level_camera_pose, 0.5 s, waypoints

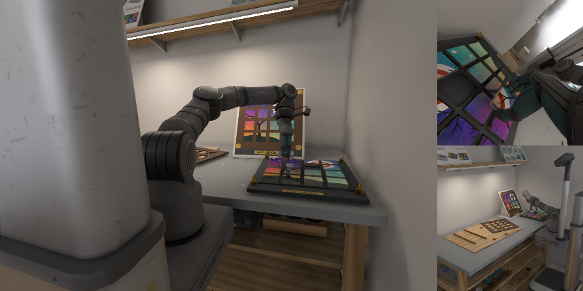R 218 195 705, 0 100 1, -34 1 -94, 43, tips 13 11 104, 18 66 105, 4 67 105. Base. Camera 273, -1 22 98, 100 6 0
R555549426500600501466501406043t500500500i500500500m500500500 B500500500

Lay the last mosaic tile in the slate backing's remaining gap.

R555549426500600501466501406029t501513498i500492499m500494499 B515417500
